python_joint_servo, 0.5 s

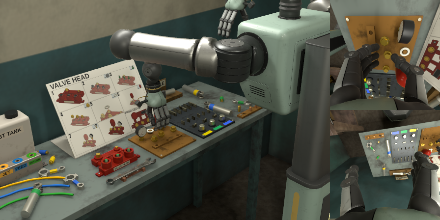R joints 151 36 -133 110 -74 43 62, 476 -242 396, 0 0 -100, 0 100 0, 126, tips 0 -75 145, 23 74 147, 0 74 147, -23 74 147. L joints 94 29 -113 93 -71 6 -28, 522 165 71, -8 1 -100, 100 -2 -8, 27, tips 0 23 145, 23 -21 146, 0 -21 147, -23 -21 146. Torso joints 785. Base. Camera -693 1105 873, 70 -57 -43, -64 -77 -3
right.servo_j([2.643, 0.620, -2.313, 1.921, -1.298, 0.758, 1.082])
right.gripper.move(0.126)
right.move_thumb(0.000, -0.075, 0.145)
right.move_index(0.023, 0.074, 0.147)
right.move_middle(0.000, 0.074, 0.147)
right.move_ring(-0.023, 0.074, 0.147)
left.servo_j([1.644, 0.509, -1.971, 1.629, -1.241, 0.109, -0.483])
left.gripper.move(0.027)
left.move_thumb(0.000, 0.023, 0.145)
left.move_index(0.023, -0.021, 0.146)
left.move_middle(0.000, -0.021, 0.147)
left.move_ring(-0.023, -0.021, 0.146)
torso.move(0.785)
base.move(0.000, 0.000, 0.000)

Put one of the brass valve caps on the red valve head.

right.servo_j([2.643, 0.621, -2.313, 1.922, -1.298, 0.758, 1.082])
left.servo_j([1.615, 0.458, -1.969, 1.584, -1.202, 0.103, -0.206])
base.move(0.000, 0.000, -0.001)
